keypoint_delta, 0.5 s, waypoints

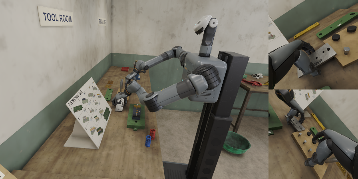R -5 521 1342, 1 100 0, -92 1 -39, 53, tips 17 0 123, 28 94 125, 6 44 75, -13 40 67. L -79 606 1147, 0 98 19, 100 0 -4, 69, tips 17 -4 124, 27 -89 125, 6 -89 125, -13 -40 67. Base. Camera 633, 2 38 92, 100 -6 0

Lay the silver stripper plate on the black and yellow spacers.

R500500500497499497505499501t500500500i500500500m500500500r500500500 L501499500486500500513500498t500494500i499509500m500508500r500500500 B500500500
